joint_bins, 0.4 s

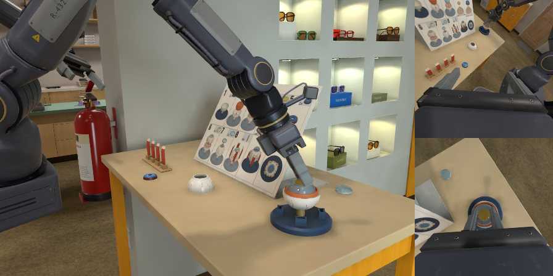R joints 44 31 -2 91 140 -19 32, 443 -615 880, 32 -35 -88, -73 -68 1, 27. L joints -9 12 -3 118 46 55 90, 370 30 1071, 1 -82 -57, -92 -23 31, 110. Torso joints 514. Base. Camera -157 -869 1103, 75 63 -22, 63 -77 -3

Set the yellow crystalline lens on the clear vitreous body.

128 128 128 128 128 128 128 88 128 128 128 128 128 128 128 255 128 128 128 128
